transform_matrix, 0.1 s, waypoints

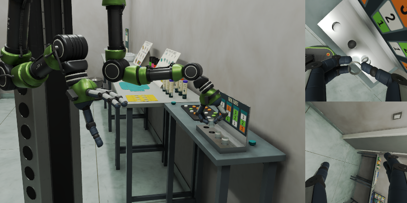R 428 -274 230, 83 -13 -54, 53 -8 84, 126, tips 0 -75 146, 12 74 147, -12 74 147. L 504 315 77, 9 12 -99, 100 -5 9, 17, tips 0 17 128, 12 -17 130, -12 -18 131. Base. Camera 894 -847 484, -49 83 -26, 86 51 3
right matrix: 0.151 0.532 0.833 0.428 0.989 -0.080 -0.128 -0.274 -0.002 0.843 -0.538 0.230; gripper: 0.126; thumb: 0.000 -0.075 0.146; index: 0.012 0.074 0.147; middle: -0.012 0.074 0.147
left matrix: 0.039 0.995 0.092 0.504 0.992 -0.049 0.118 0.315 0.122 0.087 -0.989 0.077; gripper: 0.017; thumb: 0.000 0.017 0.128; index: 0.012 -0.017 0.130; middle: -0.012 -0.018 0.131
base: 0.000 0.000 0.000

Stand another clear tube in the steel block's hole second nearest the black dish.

right matrix: 0.155 0.532 0.832 0.428 0.988 -0.083 -0.131 -0.274 0.000 0.842 -0.539 0.230
left matrix: 0.011 0.995 0.099 0.497 0.993 -0.023 0.115 0.327 0.117 0.097 -0.988 0.053; gripper: 0.003; thumb: 0.000 0.014 0.127; index: 0.012 -0.013 0.129; middle: -0.012 -0.013 0.129
